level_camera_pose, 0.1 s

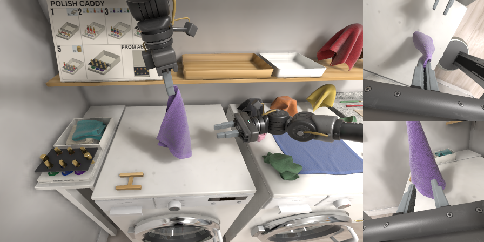R 136 394 393, -99 15 -8, -8 0 100, 32. L -32 217 381, 15 99 4, 25 0 -97, 3. Base. Head -3 41. Camera 557, 0 66 75, 100 0 0
R534599348401515492492500600032 L492554345515599504525500403003 B500500500 E500500

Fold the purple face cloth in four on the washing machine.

L492554345515599504526500403000
